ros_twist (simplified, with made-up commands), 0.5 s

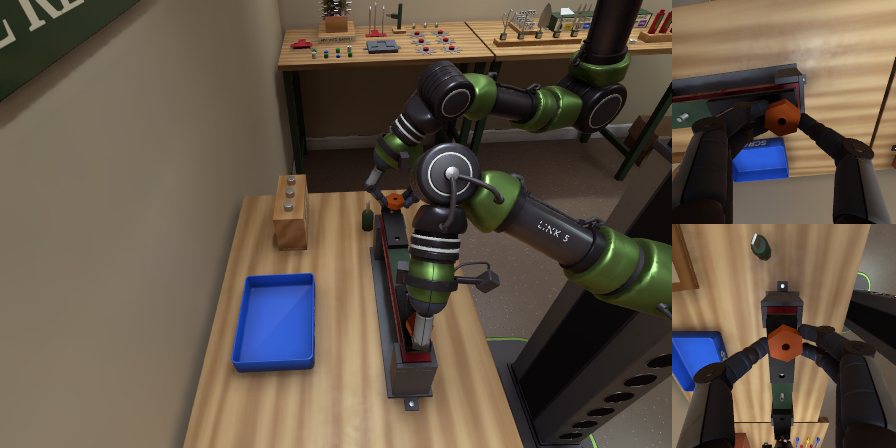R 403 -128 188, -1 1 -100, -99 -11 1, 28, tips 0 -21 143, 12 23 146, -12 24 146. L 403 163 187, 0 0 -100, 20 98 0, 27, tips 0 21 143, 12 -24 146, -12 -22 146. Base. Camera 513 455 684, 2 -72 -69, -100 1 -3

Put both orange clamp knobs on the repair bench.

right_twist: {linear: {x: -0.165, y: -0.007, z: -0.058}, angular: {x: -0.01, y: 0.00, z: -0.55}}
right_gripper: {position: 0.013}
right_thumb: {thumb_x: 0.000, thumb_y: 0.000, thumb_z: 0.000}
right_index: {index_x: 0.000, index_y: 0.000, index_z: 0.000}
right_middle: {middle_x: 0.000, middle_y: 0.000, middle_z: 0.000}
left_twist: {linear: {x: -0.155, y: -0.005, z: -0.011}, angular: {x: 0.00, y: 0.00, z: -0.55}}
left_gripper: {position: 0.012}
left_thumb: {thumb_x: 0.000, thumb_y: 0.002, thumb_z: 0.002}
left_index: {index_x: 0.000, index_y: 0.000, index_z: 0.000}
left_middle: {middle_x: 0.000, middle_y: 0.000, middle_z: 0.000}
cmd_vel: {linear: {x: 0.000, y: 0.000}, angular: {z: 0.000}}
